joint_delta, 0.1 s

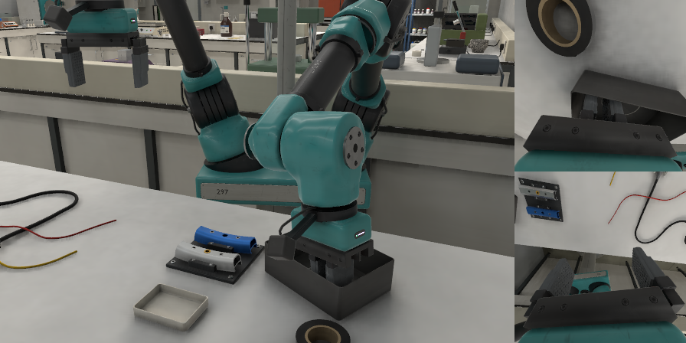R joints -13 22 90 -20 74 20, 599 -260 265, 0 0 -100, 0 -100 0, 94. L joints -17 58 68 -30 60 -14, 786 94 27, 9 9 -99, -71 -69 -13, 12. Camera 1309 44 380, -93 -9 -35, -9 100 0

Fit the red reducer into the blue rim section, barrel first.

L506506474526519474508
